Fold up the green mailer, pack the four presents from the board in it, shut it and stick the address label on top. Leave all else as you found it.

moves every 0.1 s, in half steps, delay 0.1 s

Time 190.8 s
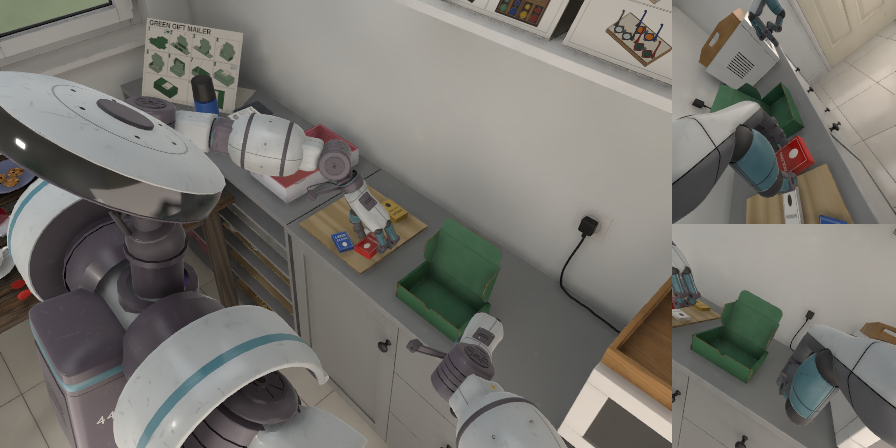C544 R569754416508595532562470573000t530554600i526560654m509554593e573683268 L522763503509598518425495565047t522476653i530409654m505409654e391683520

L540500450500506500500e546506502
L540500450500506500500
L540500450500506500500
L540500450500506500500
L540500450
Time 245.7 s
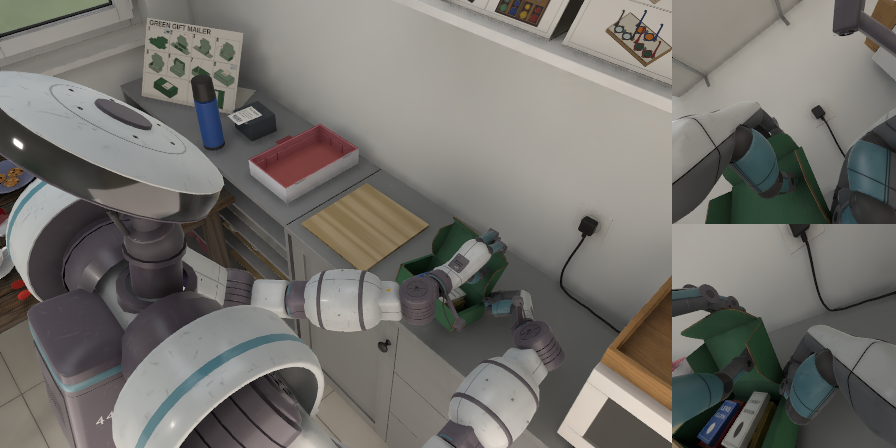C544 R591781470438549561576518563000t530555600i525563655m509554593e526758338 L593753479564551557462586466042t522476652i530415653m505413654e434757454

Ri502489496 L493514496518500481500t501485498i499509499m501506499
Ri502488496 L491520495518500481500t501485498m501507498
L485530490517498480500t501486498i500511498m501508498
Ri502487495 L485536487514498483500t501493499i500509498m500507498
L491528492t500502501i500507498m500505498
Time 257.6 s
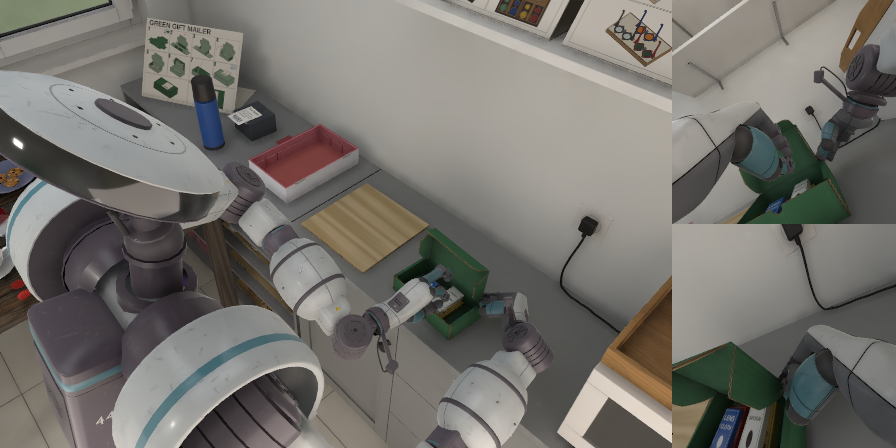C544 R589781469442549566580519557000t530555600i526560654m509554593e521761335 L558761454563561548451579463022t525453654i530432654m506390655e437716501

L506448505478500529500
L510446506478500529500e509452523
L512446507478500529500e515448523
L517446511478500529500e517446520
L520448517477500530500e520446517
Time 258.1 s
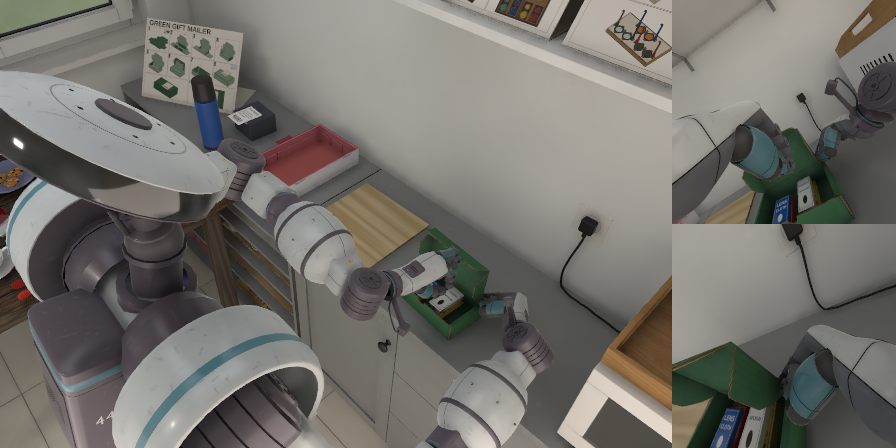C544 R589781469443549566580519557000t530555600i526560654m509554593e521761335 L559748454544583533433555450022t525453654i530432654m506390655e439703507

L527446520476500529500e522444514
L533448526476500529500e527446512
L538454529478500529500e530450507
L542468530480500527500e533458501
L547492534481500523500e531472495
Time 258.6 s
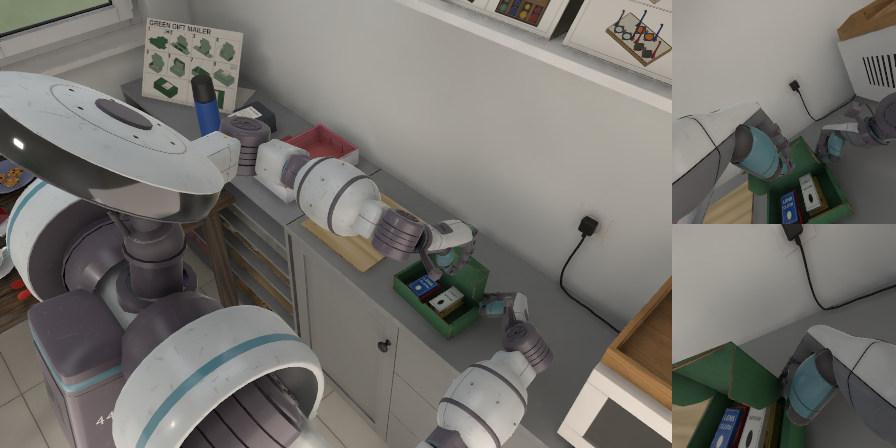C544 R589781469443549566580519556000t530555600i526560654m509554593e521761335 L565736460519597515422524442022t525453654i530432654m506390655e445689511

L544516535485500518500
L524534521495500506500
L505538504502500494500
L494528498504500493500
hold
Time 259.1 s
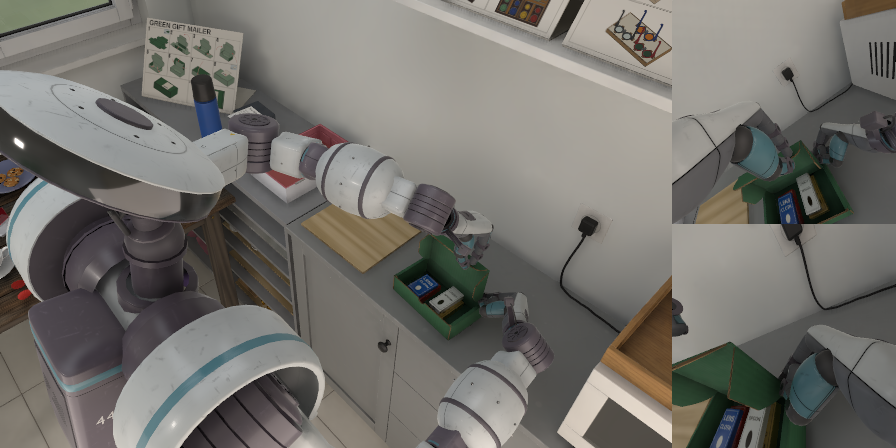C544 R589781469442549566580519556000t530554600i526560654m509554593e521761335 L573740465507600506420509440022t525453654i530432654m506390655e450688509

Rt500501500
hold
hold
hold
L494510495510500488500
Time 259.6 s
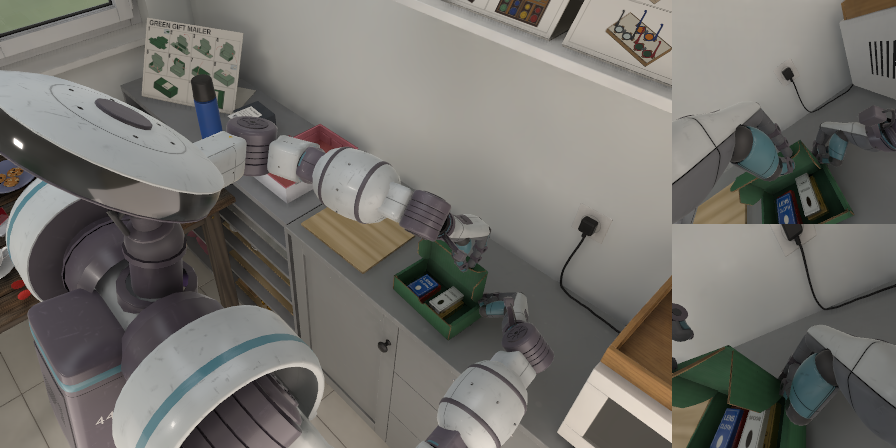C544 R589781469443549566580519556000t530555600i526560654m509554593e521761335 L573741465509599506421511440022t525453654i530432654m506390655e449689509

L485516490519500477500e480522502
Rt500502499 L479522485522500474500e476530501
L480520486522500471500e476534498
L480526486522500471500e477538493
L480528486523500472500i499501501e479540490
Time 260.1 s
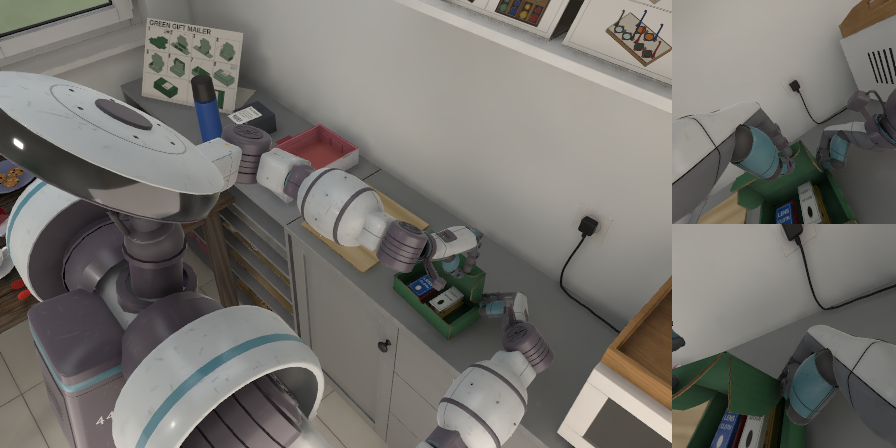C544 R589781469442549566580519557000t530555600i526560654m509554593e521761335 L570744462530593522426537444022t525453654i530431654m506390655e444695509

Rt500501500 L480528486522500474500e479542488
L480528486520500473500i499503500e480544486
L480530486522500471500i500504498e484544484
L482532487523500472500i501500499e489544483
L483532489523500472500i502496500e490542481
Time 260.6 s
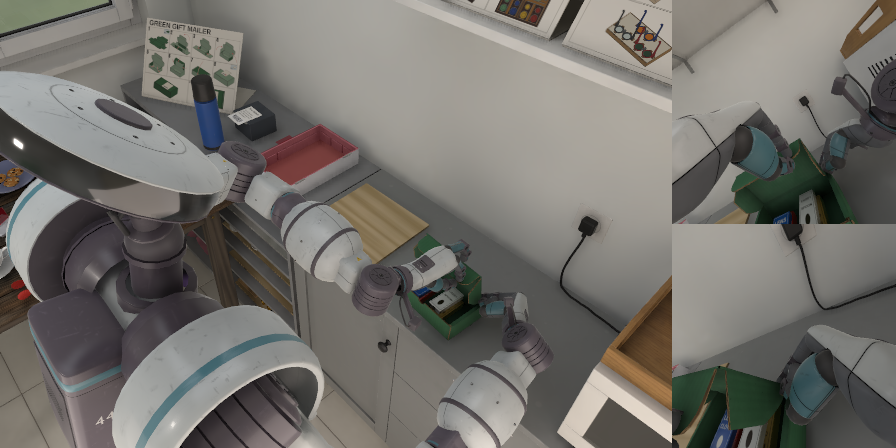C544 R589781469443549566580519556000t530555600i526560654m509554593e521761335 L565750459552576539439565454022t525453654i529432655m506390655e439706506

L485534487522500471500i502496500e492540478
L485536487522500471500i501500499e495542475
L485538487523500472500i500506498e498542475
L483542489522500474500i499508498e500542472
L485538490519500474500e502538473
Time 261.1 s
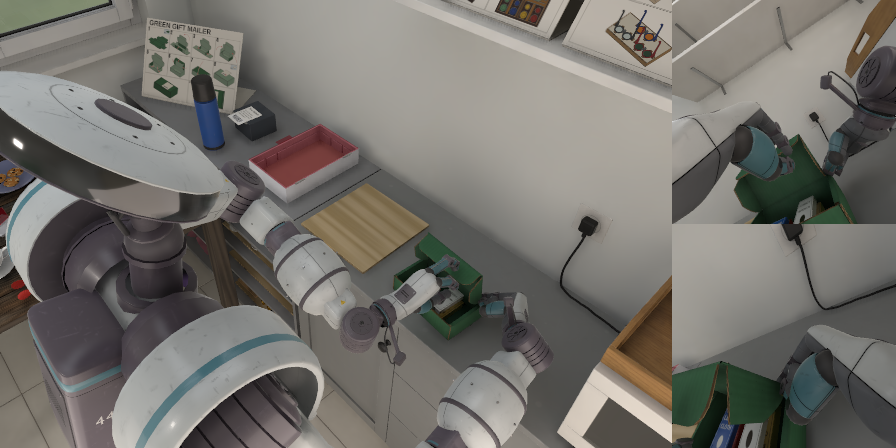C544 R589781469443549566580519556000t530555600i526560654m509554593e521761335 L562757457568552552459586469023t525453654i531430654m506390655e437716500

L491522492513500482500
Li500501499
hold
Rt500501500
Rt500501500 L500500500499500504500
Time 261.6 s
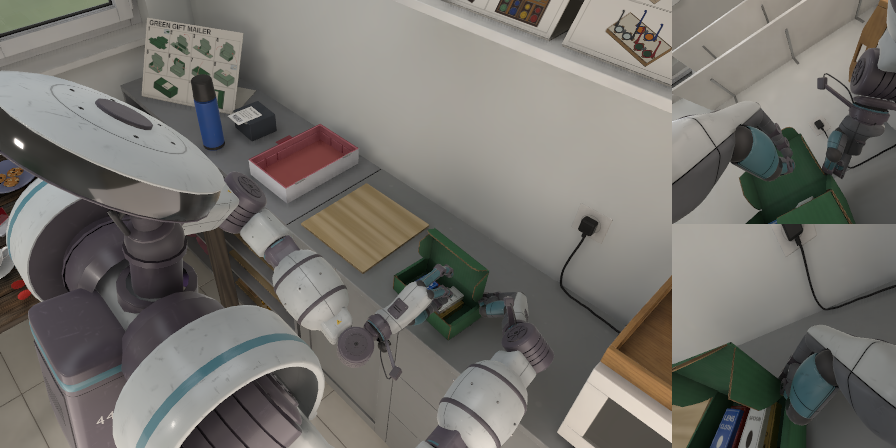C544 R589781469443549566580519556000t530555600i526560654m509554593e521761335 L560761456573540555468591475021t525453654i531434653m506390655e437722497

Rt500500501 L499482502491500514500
Rt499500500 L496464502482500524500e488468527
Rt499500500 L496454502477500528500e489458532
L494456500476500529500e493458530
Rt500501500 L497456503477500530500
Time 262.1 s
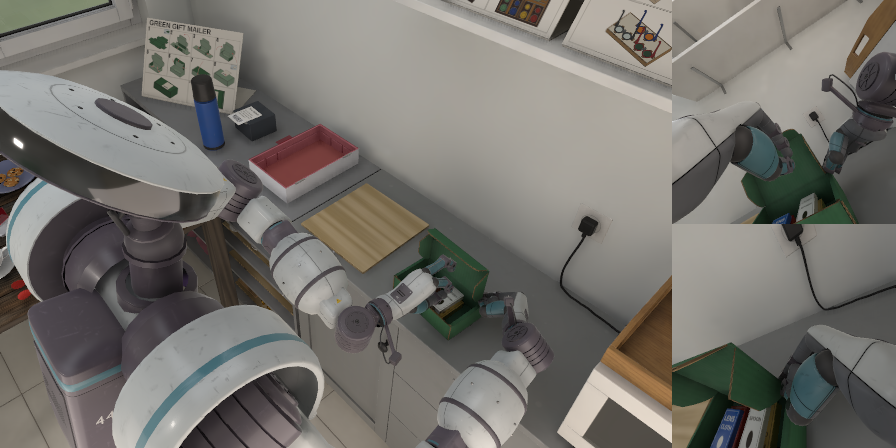C544 R589781469443549566580519557000t529555600i526560654m509554593e521761335 L559754456564559549453581464021t525453654i531434653m506390655e436716501

L500456506477500530500
Rt501501500 L507454511477500530500
L510454516477500530500e511448525
L516454521477500530500e515440523
L522454529476500532500e516440521
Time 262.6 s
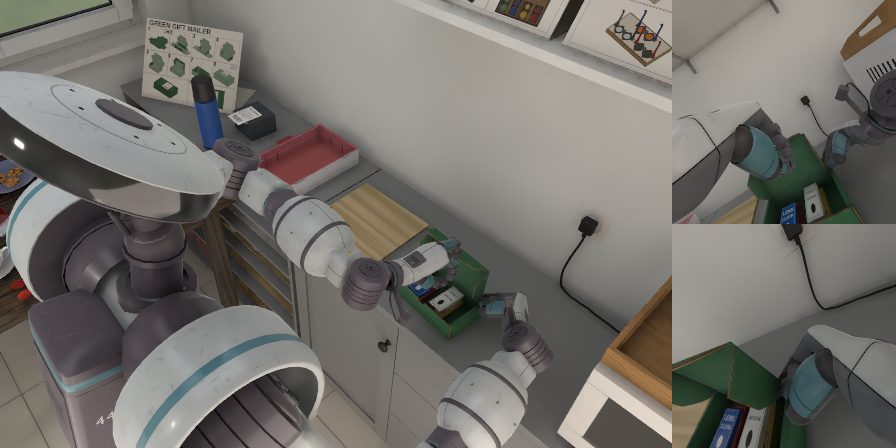C544 R589781469442549566580519556000t530555600i526560654m509554593e521761335 L560744458544583534434556450021t525453654i531434653m506390655e436705508

L525456532476500529500e517444517
L527462536477500528500
L535470545478500529500
Rt499500500 L544486553480500527500
L554504564481500523500e528470500
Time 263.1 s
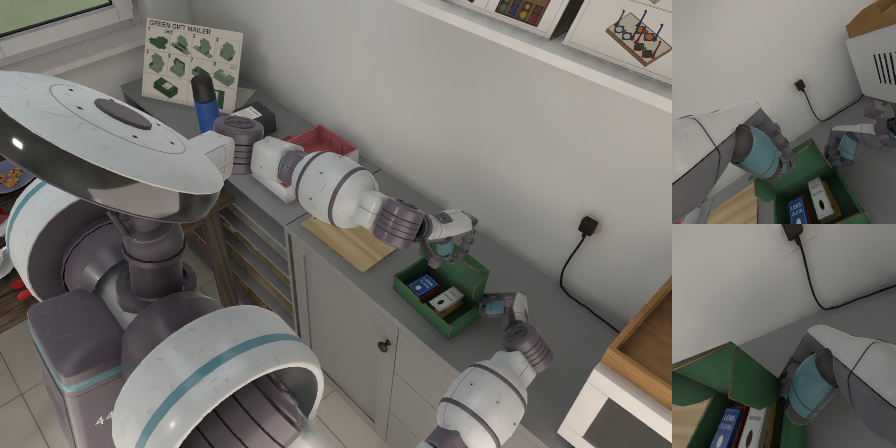C544 R588781469443549566580519556000t530555600i526560654m509554593e521761335 L567735467519597515422524442021t525453654i531434653m506390655e441691512

L560518571483500520500e532476496
L555530568487500515500e531488492
Rt500501500 L544534553490500512500
L516536524
L491534498
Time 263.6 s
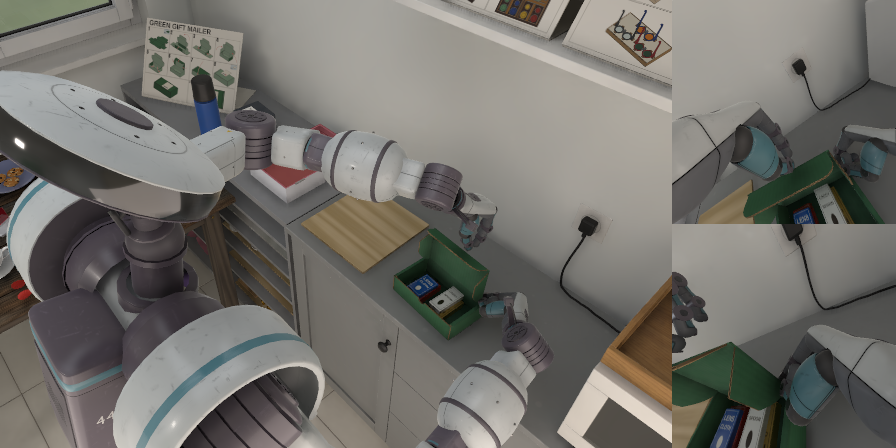C544 R589781469443549565580519556000t530554600i526560654m509554593e521761335 L579742482502600502420503440021t525453654i531434653m506390655e449686510

L470526480501498496500
L462514473502498494500t499500500
L459516471505500494500t498500500e471512507
L459520468507500495500t497499499e474512507
L460524469507500495500t496499498e472518505
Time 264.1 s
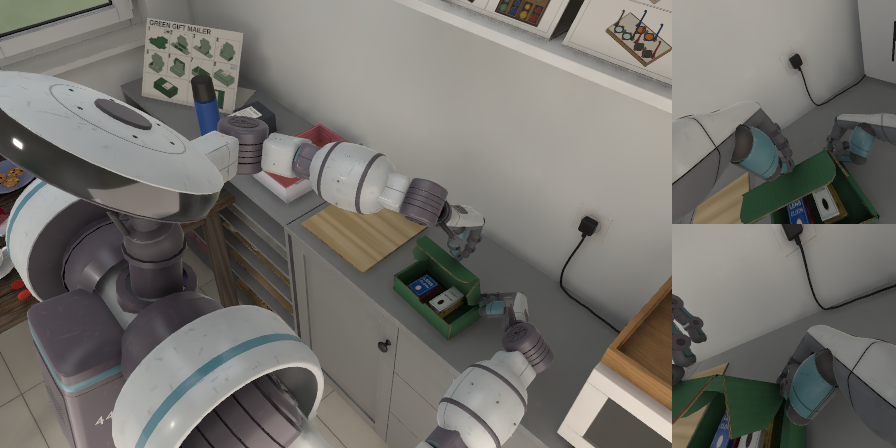C544 R589781469442549566580519557000t530555600i526560654m509554593e521761335 L571746476506600505421508440019t525451653i531434653m506390655e444690511

L461526472506500492500t496500498e472524502
L461530475508500491500t496500498e470524501
L464530475506500492500t496499499
L477522483504500495500t496499500
hold
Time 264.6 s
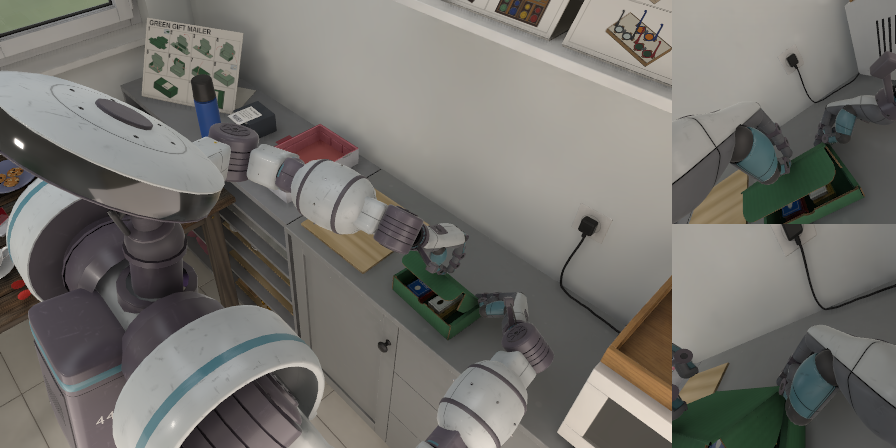C544 R588781469443549566580519556000t530555600i526560654m509554593e521761335 L562752469514599510421517440017t521449650i531433653m506390655e437695511

hold
hold
L490518494i500501500
L479534488
L478544486
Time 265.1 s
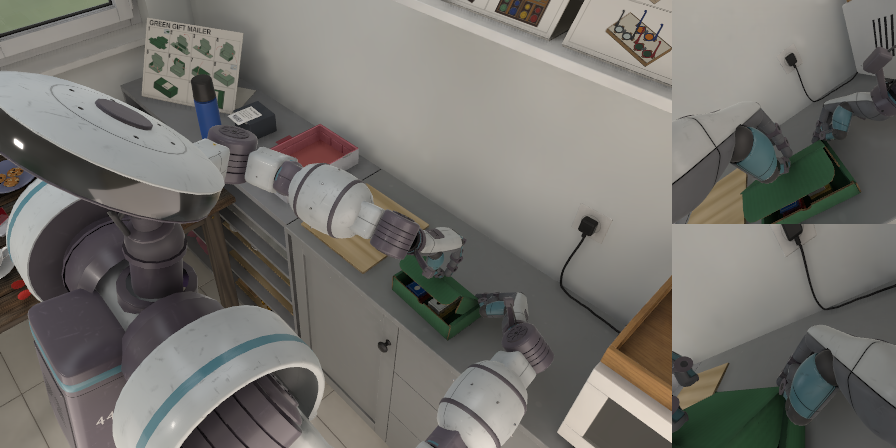C544 R589781469443549566580519556000t530555600i526560654m509554593e521761335 L561754468514599510421517440017t519448651i531433653m506390655e436697511

L481546489e490520494
L485546490e492518494
L486548491e492520494
L490548494e494522492
L491544495e495520490
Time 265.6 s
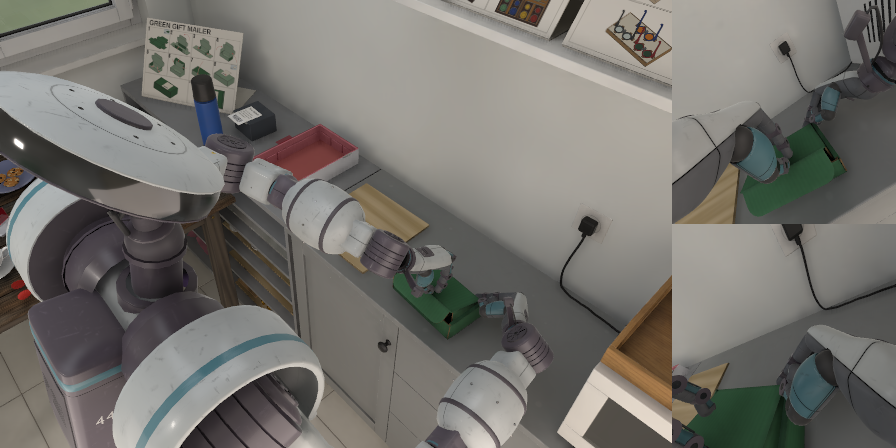C544 R588781469443549566580519556000t530555600i526560654m509554593e521761335 L556766465514599510422517440017t518449651i531434653m506390655e433702510

L495528496
L498508499501500498500
L504474501504500495500
L509444505506500492500
L515426504510500488500e505476510
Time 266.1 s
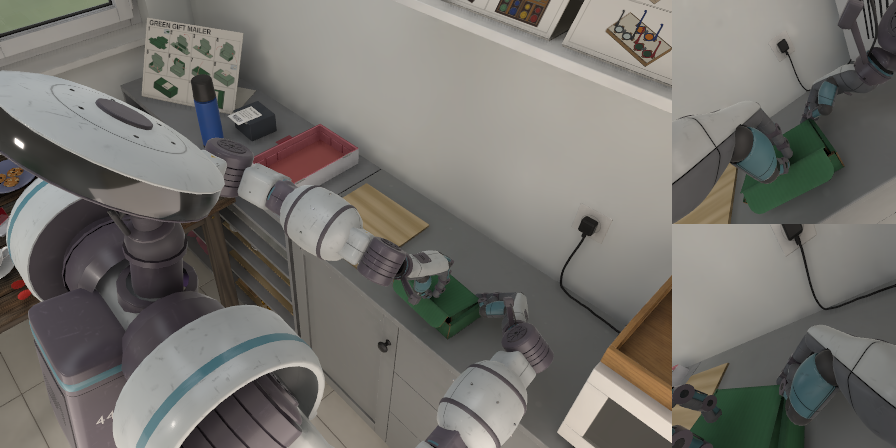C544 R589781469443549566580519556000t530555600i526560654m509554593e521761335 L556766465516598512422520441017t518449651i531434653m506390655e432705509

L516428500514500483500e508480506
L509438486519500477500e504496501
L498452475523500472500e498512496
L479484454524500471500e496534486
L462510434523500470500e494554476
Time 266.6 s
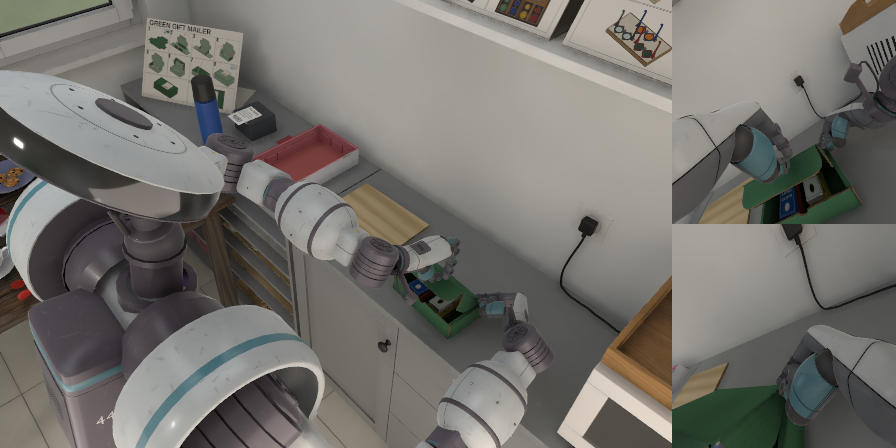C544 R589781469442549566580519557000t530555600i526560654m509554593e521761335 L558749462535590527428544446016t518448651i531434653m506390655e433702510

L452530423523502470500e494566466
L457526427522500471500e498562465
L473518454515500482500
hold
hold
